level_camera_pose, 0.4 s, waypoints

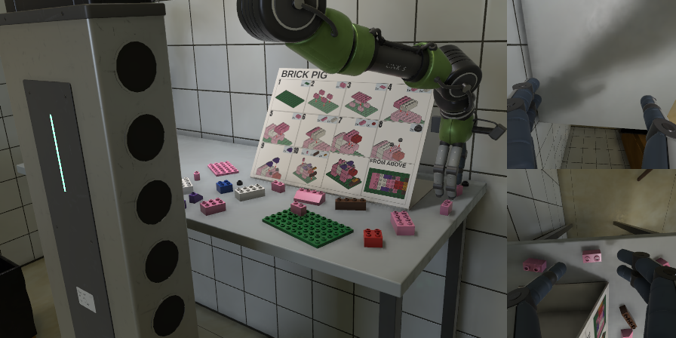R 375 335 867, -1 100 -2, -59 -2 -81, 66, tips 0 -42 146, 12 41 147, -12 41 147. L -366 196 1484, 0 100 0, -62 0 -79, 126, tips 0 75 145, 12 -74 147, -12 -74 147. Base. Camera 1138, -2 31 95, 100 6 0
R594584467499600498441498419066t500500500i500500500m500500500 L409549621500600500438500421126t500500500i500500500m500500500 B500500500

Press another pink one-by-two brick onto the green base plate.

R594586467499600498441498419056t500505500i500495500m500495500
